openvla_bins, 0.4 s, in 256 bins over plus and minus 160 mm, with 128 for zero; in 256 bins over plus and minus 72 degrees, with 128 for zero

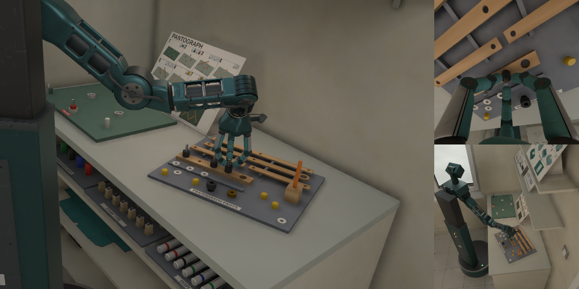R 36 44 1202, -12 90 43, 2 43 -90, 20, tips 0 -18 152, 16 9 152, -16 9 152. Base. Camera 1393, 12 -90 -43

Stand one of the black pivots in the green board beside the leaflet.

128 129 128 128 128 128 20 128 131 128 125 126 128 131 126 128 128 128 128
